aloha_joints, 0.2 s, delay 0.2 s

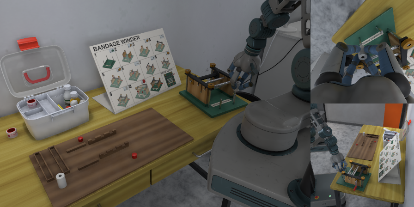R joints 119 -71 16 129 -5 22 -29, 240 -395 117, 21 -11 -97, 93 -28 23, 18, tips 0 -19 157, 19 0 157, 0 18 157, -18 0 156. Torso joints 582. Base. Camera 32 637 624, 44 -73 -52, -86 -52 0
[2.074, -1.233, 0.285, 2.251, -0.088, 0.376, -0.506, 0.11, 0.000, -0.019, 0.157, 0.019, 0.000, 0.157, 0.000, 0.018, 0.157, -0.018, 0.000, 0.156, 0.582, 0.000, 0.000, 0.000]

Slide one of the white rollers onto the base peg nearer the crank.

[2.072, -1.237, 0.328, 2.261, -0.082, 0.318, -0.505, 0.02, 0.000, -0.013, 0.154, 0.009, -0.002, 0.152, 0.000, 0.007, 0.151, -0.009, -0.002, 0.152, 0.583, 0.000, 0.000, 0.000]
